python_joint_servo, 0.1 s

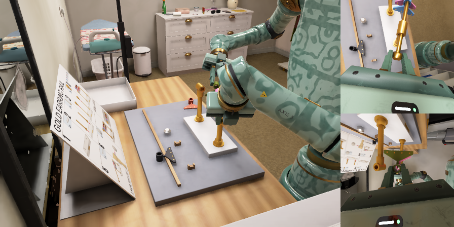R joints -40 45 22 125 -86 59 72, 300 -275 1014, 47 79 -40, -88 39 -27, 20. L joints 52 14 -56 92 110 -106 -18, 402 -40 1015, -23 -52 -82, -91 41 0, 24. Torso joints 426. Base. Camera 732 465 1387, -28 -81 -51, -94 34 -2
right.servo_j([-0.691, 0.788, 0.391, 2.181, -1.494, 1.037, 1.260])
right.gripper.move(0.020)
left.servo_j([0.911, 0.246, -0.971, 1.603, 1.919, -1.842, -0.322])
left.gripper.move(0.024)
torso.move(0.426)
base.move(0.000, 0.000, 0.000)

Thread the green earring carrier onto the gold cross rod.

right.servo_j([-0.689, 0.780, 0.386, 2.186, -1.490, 1.034, 1.269])
right.gripper.move(0.014)
left.servo_j([0.909, 0.248, -0.970, 1.606, 1.920, -1.841, -0.322])
left.gripper.move(0.015)
